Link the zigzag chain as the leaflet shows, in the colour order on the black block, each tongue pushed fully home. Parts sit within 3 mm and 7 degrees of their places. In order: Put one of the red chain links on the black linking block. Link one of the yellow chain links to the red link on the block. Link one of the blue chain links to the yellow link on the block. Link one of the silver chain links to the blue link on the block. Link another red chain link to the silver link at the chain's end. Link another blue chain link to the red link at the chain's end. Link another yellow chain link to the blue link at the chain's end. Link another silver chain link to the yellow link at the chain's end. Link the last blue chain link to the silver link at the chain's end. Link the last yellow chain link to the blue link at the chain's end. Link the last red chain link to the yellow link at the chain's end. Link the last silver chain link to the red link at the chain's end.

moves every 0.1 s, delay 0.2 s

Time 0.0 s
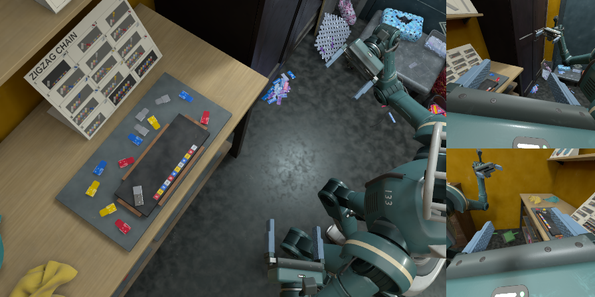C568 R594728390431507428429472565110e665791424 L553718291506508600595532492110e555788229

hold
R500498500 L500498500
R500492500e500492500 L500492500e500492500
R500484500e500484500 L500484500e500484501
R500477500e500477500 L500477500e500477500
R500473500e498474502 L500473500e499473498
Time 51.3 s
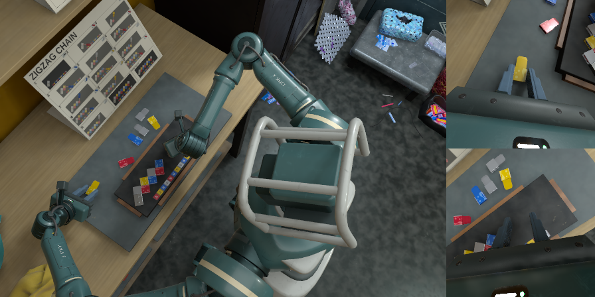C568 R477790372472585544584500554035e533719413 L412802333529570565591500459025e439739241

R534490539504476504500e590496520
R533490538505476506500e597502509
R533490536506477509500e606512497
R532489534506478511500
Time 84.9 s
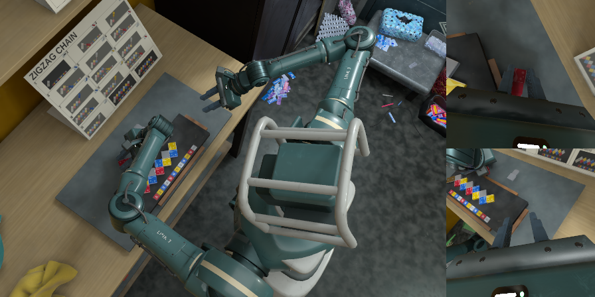C568 R499780398427567486480500598035e610723421 L433802355435571471459500591025e453739302

L508484500502520491500
L513486500502528487500
L517488501501534485500
L518491500500536486500
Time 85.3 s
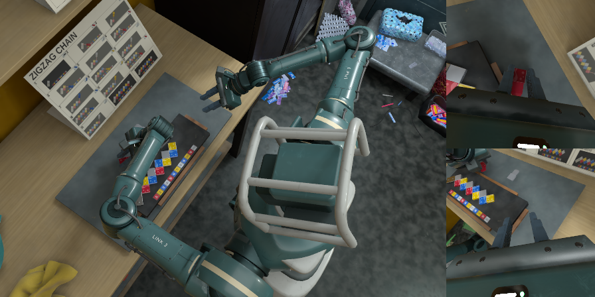C568 R499780398427567486480500598035e610723421 L435796355437575482473500596025e449734296

L519493500498537487500
L519495500496538488500
L519496501496538490500
L519497501496538493500e493492480
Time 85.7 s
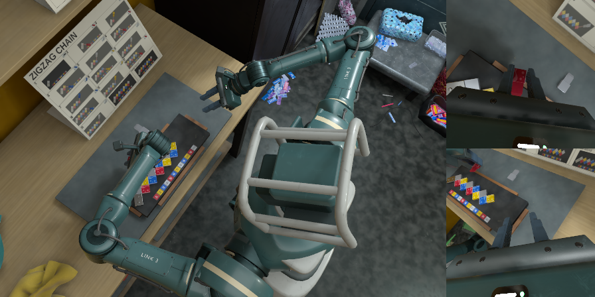C568 R499780398427567486480500598035e610723421 L442792355452587512524500597025e441728281

L520497501495539495500
L520497500495539496500
L520498500497539497500
L519499500499540499500
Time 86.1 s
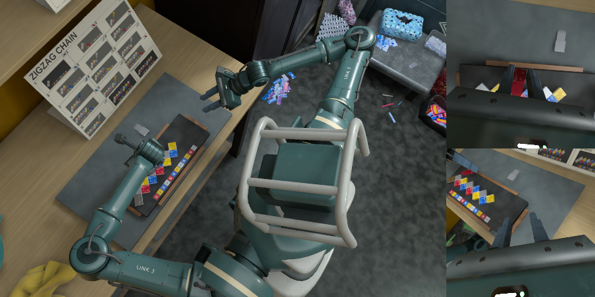C568 R499780398427567486480500598035e610723421 L450791356474593527572500569025e439725272

L520500500500540500500
L520500501501540500500
L520500501503540500500
L520500500505539499500e499505493
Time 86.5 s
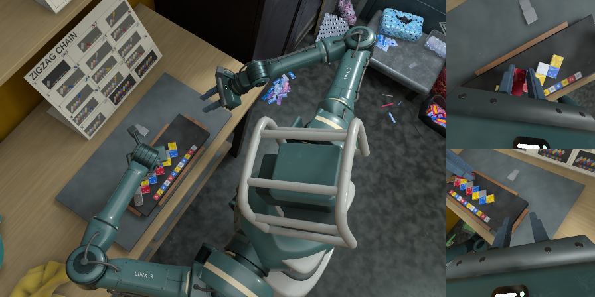C568 R499780398427567486480500598035e610723421 L459790356494594534598500519025e438726267

L520501500506539498500e499507493
L519501500508539497500
L519502500509539495500
L519502500509538492500
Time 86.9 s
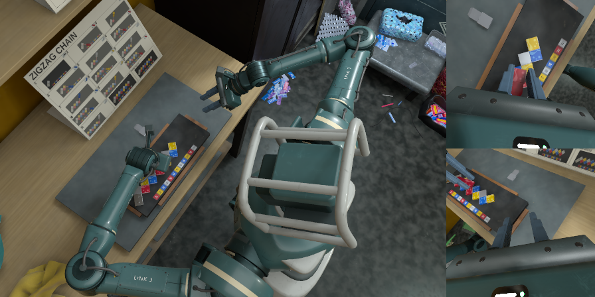C568 R499780398427567486480500598035e610723421 L466790356513592538595499470025e437728265

L519503501508538490500
L518504501508537488500
L518504500507535487500
L514503500505528488500
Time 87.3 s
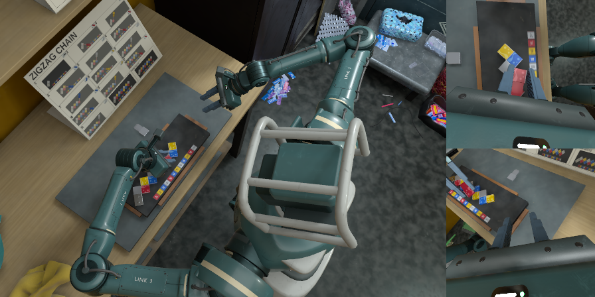C568 R499780398427567486480500598035e610723421 L475791357545583532560499420025e438737265

L510502500503520491500
L505502500502511495500
L502501500
hold
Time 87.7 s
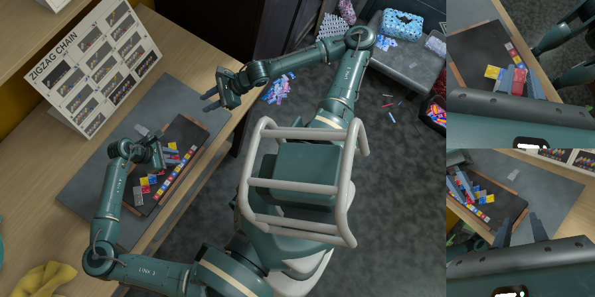C568 R499780398427567486480500598035e610723421 L481792357568571515523499403025e442745274

hold
L511501514
L521502528500501500500
L527504537
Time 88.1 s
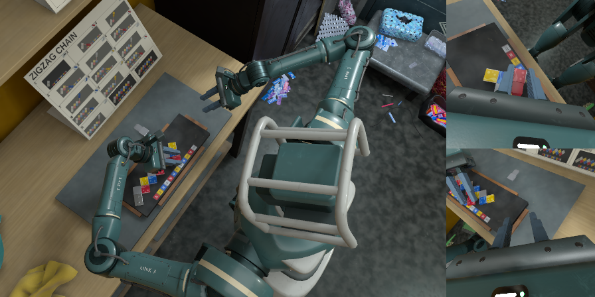C568 R499780398427567486480500598035e610723421 L481792357570570514519500402025e442746275

L524507537
L515509523501500500500
L504509508
L497508500
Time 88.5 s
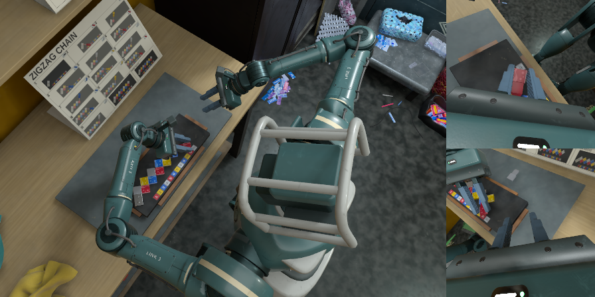C568 R499780398427567486480500598035e610723421 L491794371570570512518500402025e448747289

L497506500
hold
hold
hold
